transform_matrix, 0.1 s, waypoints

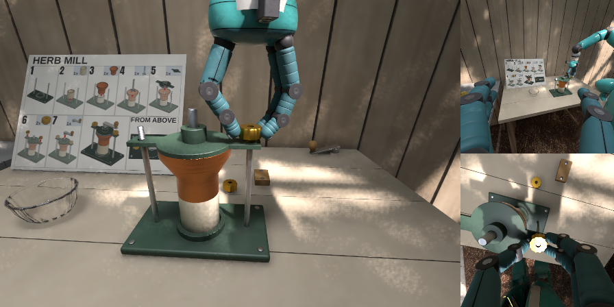R 396 -169 170, -1 0 -100, -22 -97 0, 23, tips 0 -21 145, 12 20 147, -12 18 147. L 247 440 376, 68 -72 -11, -73 -69 0, 126, tips 0 75 145, 12 -74 147, -12 -74 147. Base. Head -26 23. Camera 190 -41 233, 83 -41 -39, -44 -90 0
right matrix: 0.975 -0.222 -0.010 0.396 -0.222 -0.975 0.003 -0.169 -0.011 -0.001 -1.000 0.170; gripper: 0.023; thumb: 0.000 -0.021 0.145; index: 0.012 0.020 0.147; middle: -0.012 0.018 0.147
left matrix: 0.069 -0.727 0.683 0.247 -0.080 -0.686 -0.723 0.440 0.994 -0.005 -0.105 0.376; gripper: 0.126; thumb: 0.000 0.075 0.145; index: 0.012 -0.074 0.147; middle: -0.012 -0.074 0.147
base: 0.000 0.000 0.000
head: -0.457 0.398

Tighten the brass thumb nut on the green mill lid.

right matrix: 0.977 -0.215 -0.010 0.396 -0.215 -0.977 0.003 -0.169 -0.010 0.000 -1.000 0.170; gripper: 0.030; thumb: 0.000 -0.026 0.145; index: 0.012 0.025 0.147; middle: -0.012 0.024 0.147
left matrix: 0.071 -0.725 0.685 0.248 -0.084 -0.689 -0.720 0.439 0.994 -0.006 -0.110 0.376
head: -0.455 0.398
